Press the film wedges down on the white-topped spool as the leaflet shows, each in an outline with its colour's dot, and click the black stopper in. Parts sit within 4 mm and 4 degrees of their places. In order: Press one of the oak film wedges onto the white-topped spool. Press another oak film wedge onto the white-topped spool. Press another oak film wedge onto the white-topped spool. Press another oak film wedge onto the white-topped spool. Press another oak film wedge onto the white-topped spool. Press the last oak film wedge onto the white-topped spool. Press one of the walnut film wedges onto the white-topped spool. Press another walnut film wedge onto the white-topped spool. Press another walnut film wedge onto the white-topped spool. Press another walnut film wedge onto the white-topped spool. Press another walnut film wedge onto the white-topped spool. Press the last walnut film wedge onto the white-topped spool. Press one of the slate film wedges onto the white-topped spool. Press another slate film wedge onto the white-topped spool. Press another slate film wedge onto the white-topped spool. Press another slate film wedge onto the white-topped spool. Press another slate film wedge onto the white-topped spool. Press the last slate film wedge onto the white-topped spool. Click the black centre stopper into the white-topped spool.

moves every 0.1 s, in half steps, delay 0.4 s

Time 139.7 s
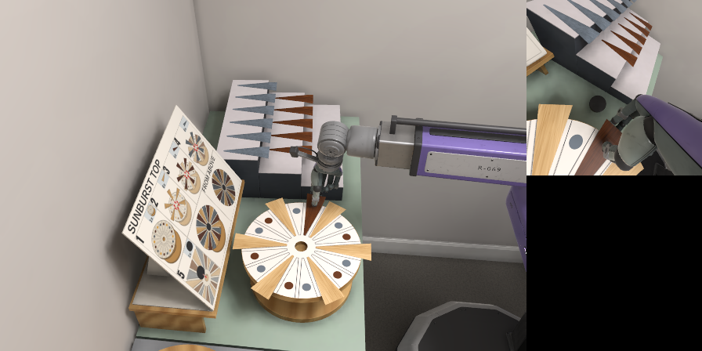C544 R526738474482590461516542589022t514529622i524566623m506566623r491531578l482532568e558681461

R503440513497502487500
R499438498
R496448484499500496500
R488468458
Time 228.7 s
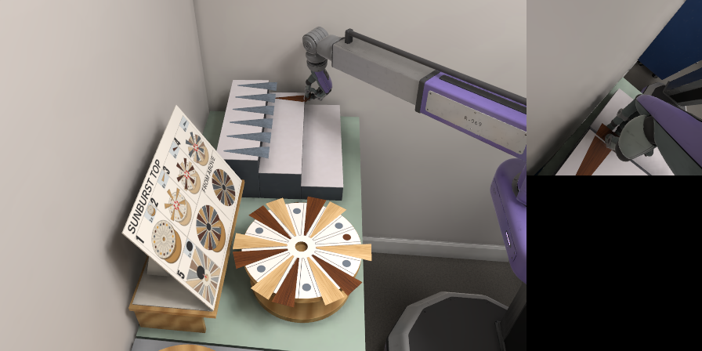C544 R531741599447584513584554498000t515542621i523558622m507553623r491530575l483531567e550684570

R497484497500502500500i500499500r500499496
R490472499r500499496l500500498
R481456503t500513495m496489495r500500496l500501499
R474446504
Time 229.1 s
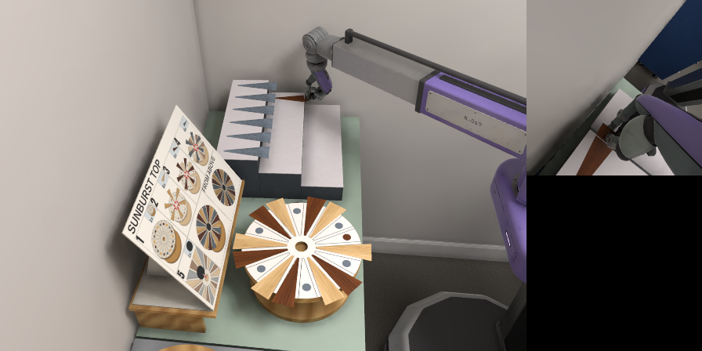C544 R531742600447584513584554498000t514543621i523556621m503553623r492529571l483530562e550684571

R472440503m497488494r500500497l500501499
R473432499
R476430498i500497499m502487493r500500497
R480424499
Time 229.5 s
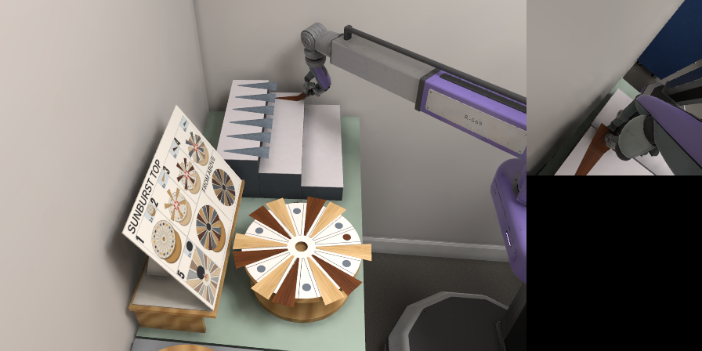C544 R529737599447584514584554497000t516543621i523556621m508552624r492528567l483530558e548679570

R490408499i499494499m503491495
R496392499
R484384492
R469392486t500512495
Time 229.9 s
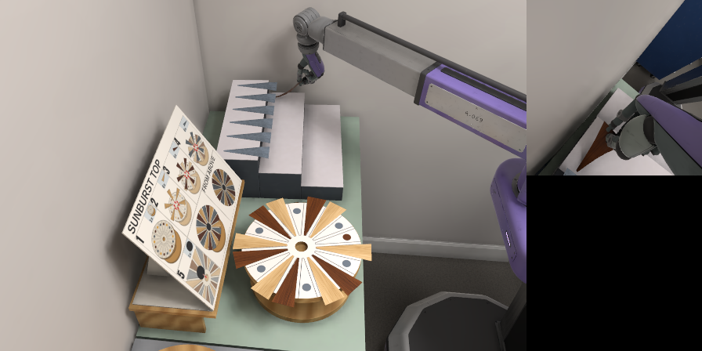C544 R523724600447584514584554497000t515543621i523558622m502550623r492528565l483531557e543669571

R472430487
R489472495
hold
hold
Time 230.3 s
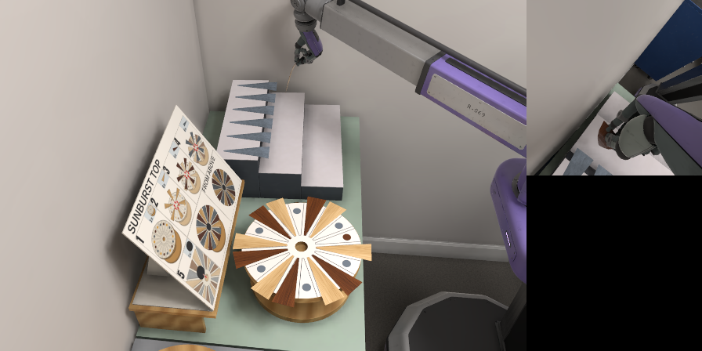C544 R521704600447584514584554497000t516543622i523558622m504550623r492528565l483531556e541651571

Rt499511495
hold
B499501500
B494507500
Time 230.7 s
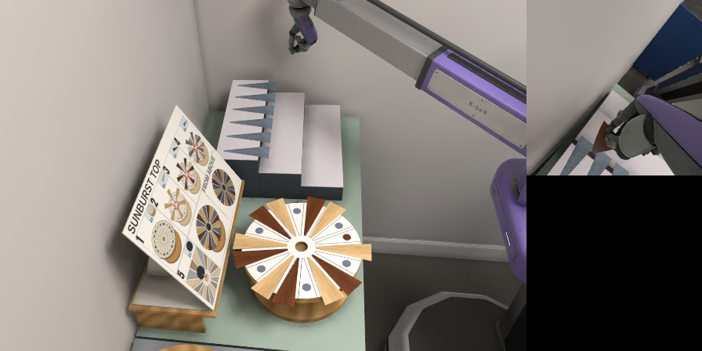C544 R517695598447584514584554497000t516543622i523558622m504550623r492528565l483531556e537643570

B486519500
B477530500
B472537500
Rt498511495 B471538500
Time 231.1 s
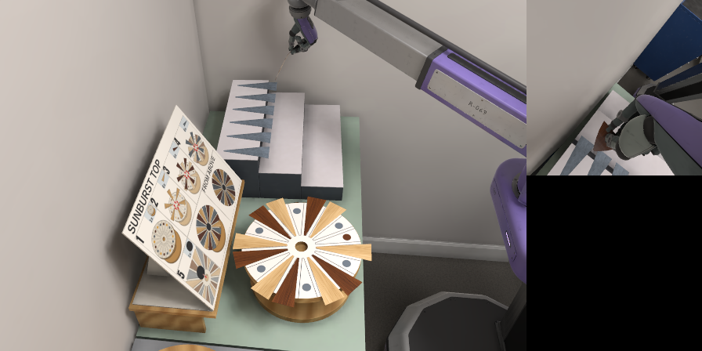C544 R517696598447584514584554497000t515543622i523557622m504550623r492528565l483531556e537643570

B474534500
B480525500
B490513500
hold
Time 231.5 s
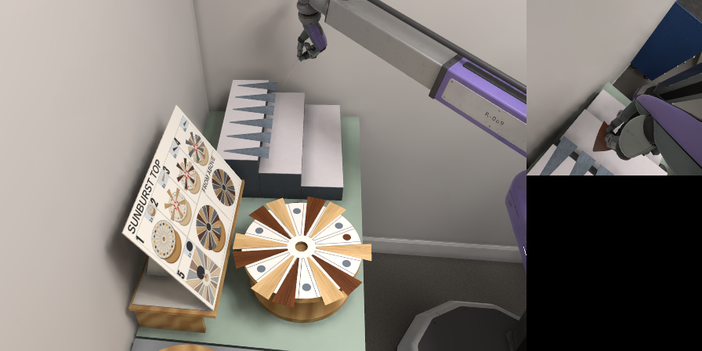C544 R525695585447583514584554497000t515543622i523557622m504550623r492528565l483531556e545643557

R497504505
hold
hold
R503496466t497511495i499494498
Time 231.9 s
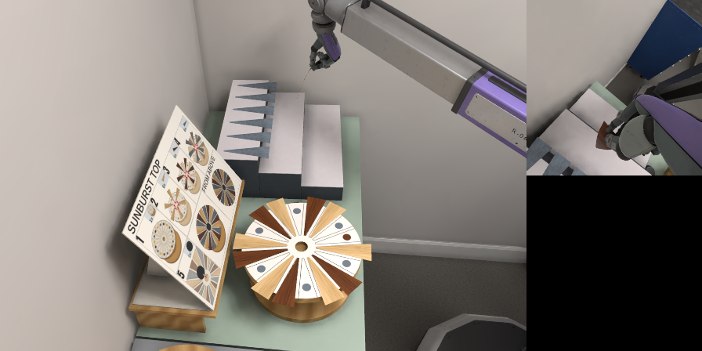C544 R532695572447583514584554497000t515543621i523557622m504550623r492528565l483531556e552643545

R499500432500498498500
R498500394503494497500
R497500375504490493500
R498500363504488493500
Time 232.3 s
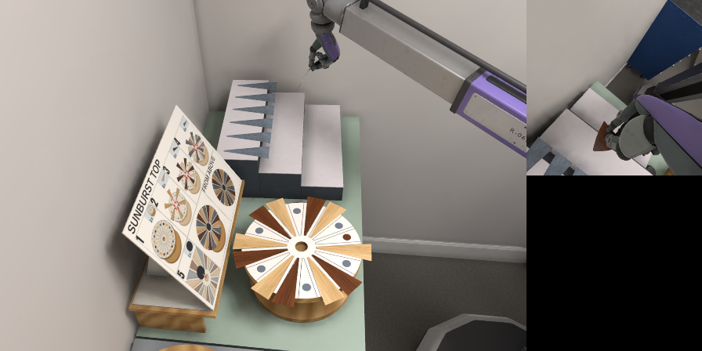C544 R531696573447584514584554497000t515543621i523557622m504550623r492528565l483531556e552643546

R496502363504486491500
R496502363506484491500
R496502363506484491500
R497504365506484491500
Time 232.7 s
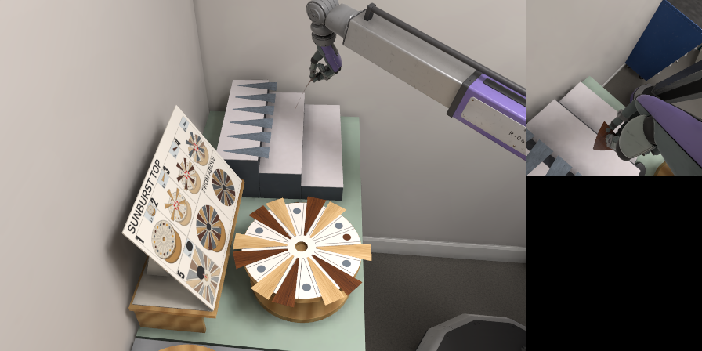C544 R531696555448585513585552501000t514542621i523557622m504550623r492528565l483531556e551644528

R496504363507484489500
R496504363507484489500
R496504363506484491500
R497506365506484491500
